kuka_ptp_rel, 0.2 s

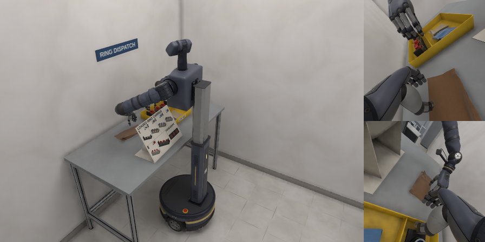R joints 63 55 -92 111 77 -38 -22, 438 -138 156, 4 -2 -100, 27 96 0, 52, tips 15 13 124, 21 80 125, 4 81 125, -13 80 122, -28 83 109. L joints 63 24 -96 65 114 -41 -69, 535 37 70, 1 -5 -100, 0 100 -5, 52, tips 15 -13 124, 21 -80 125, 4 -80 125, -13 -81 122, -28 -83 109. Torso joints 883. Base. Camera -777 1541 1246, 41 -76 -51, -88 -47 0

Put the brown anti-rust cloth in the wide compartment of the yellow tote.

R: PTP_REL {A1 -1.98, A2 -6.47, A3 0.08, A4 -2.23, A5 -7.45, A6 -0.02, A7 6.73}
R: GRIP(52.2)
L: PTP_REL {A1 0.24, A2 -0.70, A3 2.78, A4 -5.40, A5 2.51, A6 -8.55, A7 -8.97}
L: GRIP(52.0)
